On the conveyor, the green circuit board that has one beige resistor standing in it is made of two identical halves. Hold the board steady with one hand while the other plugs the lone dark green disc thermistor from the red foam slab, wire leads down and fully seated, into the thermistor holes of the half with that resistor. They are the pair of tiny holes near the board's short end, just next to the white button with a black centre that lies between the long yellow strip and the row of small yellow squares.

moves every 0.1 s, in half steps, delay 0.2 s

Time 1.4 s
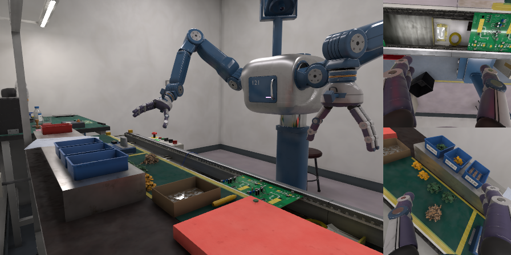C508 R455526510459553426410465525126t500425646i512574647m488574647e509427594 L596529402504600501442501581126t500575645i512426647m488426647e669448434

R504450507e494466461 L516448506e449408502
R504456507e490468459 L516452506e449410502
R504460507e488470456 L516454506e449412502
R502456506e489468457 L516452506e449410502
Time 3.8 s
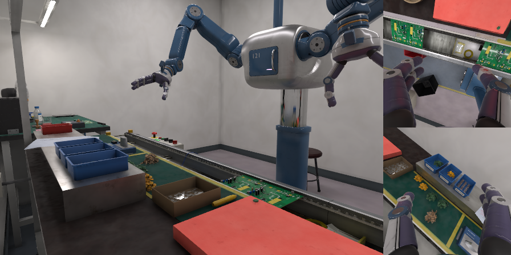C508 R455499510459553426410465525126t500425646i512574647m488574647e508400594 L595502381507596473427523564091t500557646i512449647m488449647e663416433

L498484432464490507500t500492500i500514485m500514485
L491482432463492510500t500491497i500511487m500511487
L482480433463494512500t500491494i500510492m500510492
L472478435464498514500t500491490i500510497m500510497
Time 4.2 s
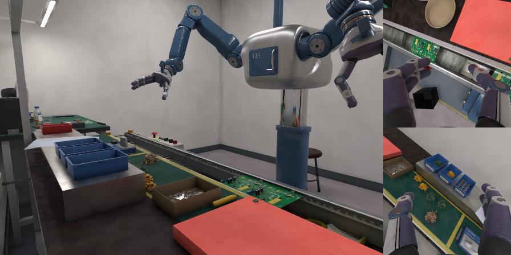C508 R455498510459553426410465525126t500425646i512574647m488574647e508400594 L593500364505586450420534550065t500548646i512466636m488466636e657413432

L462478439465504516500t500488486i500512499m500512499
L449480445466510518500t500489490i500505500m500505500
L439484454470516520500t500491494i500505500m500505500
L423490467475522521500t500494498i500503500m500503500
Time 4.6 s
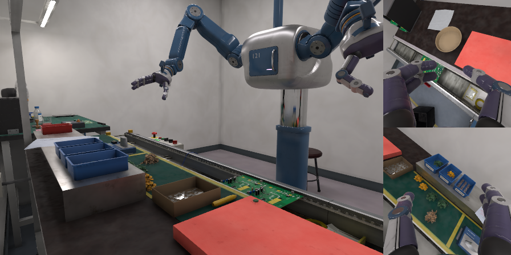C508 R455499510459553426410465525126t500425646i512574647m488574647e508400594 L583495349497571430416537541038t500534633i512478631m488478631e646411431

L412500479480528520500t500495499
L408516498489532517500t500494500
L408530513497534514500t500495499
L415542527505532508500t500492497i500504498m500504498
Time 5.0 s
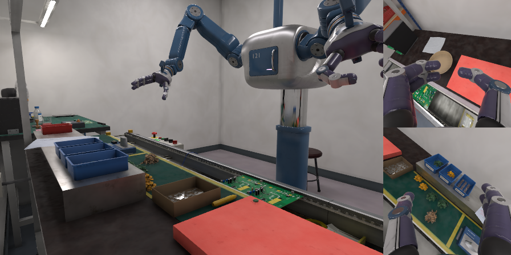C508 R455498510459553426410465525126t500425646i512574647m488574647e508400594 L564494342475557422419532549027t500526629i512482631m488482631e632411431

L427552538512532504500t500499500i500501500m500501500
L440558551517530501500t500495498i500505498m500505498
L460554555523526499500t500499502i500499501m500499501
L479536555525522498500t500497500i500502500m500502500
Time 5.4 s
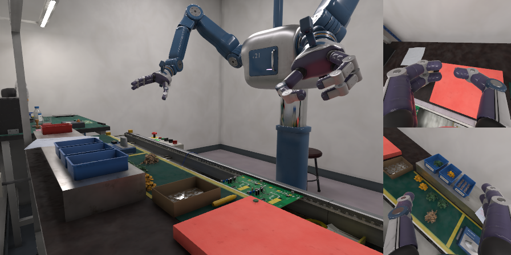C508 R455499510459553426410465525126t500425646i512574647m488574647e508400594 L545505348456559433431525568019t500520628i512484630m488484630e619414431

L497516557523518499500t500500501i500497501m500497501
L509506549517512501500t500500501
L514494532509506499500t500501501
L514486525
